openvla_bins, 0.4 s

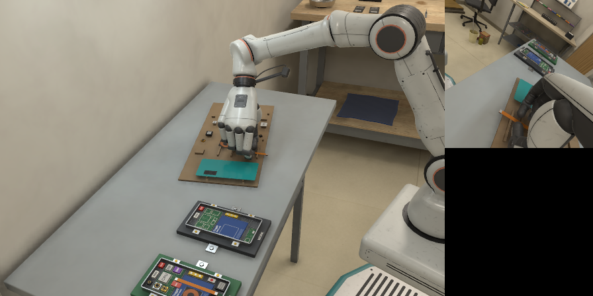R 86 16 1188, 14 83 54, -28 56 -78, 1, tips 24 50 155, 26 83 157, 9 62 105, -14 57 93, -31 55 84. Base. Camera 706, -5 -82 -57

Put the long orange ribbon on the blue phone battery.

129 129 127 129 142 136 2 128 128 128 128 128 128 128 128 128 128 128 128 128 128 128 128 128 128
